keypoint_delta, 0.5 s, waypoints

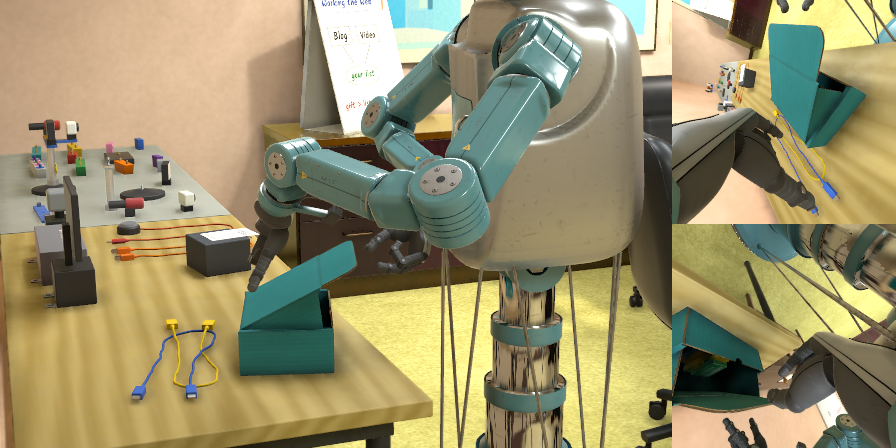R 65 477 1804, -82 12 -56, 47 70 -54, 12, tips 15 28 124, 15 67 125, 6 43 74. L -138 462 1613, -40 90 -19, 7 -17 -98, 64, tips 15 7 124, 15 -100 125, 6 -44 74. Base. Camera 1416, 0 23 97, 100 2 0

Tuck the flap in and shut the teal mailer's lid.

R454458507561528432553533466t500500500i500500500m500500500 L431531570555512496559518486t500499500i500501500m500500500 B500500500
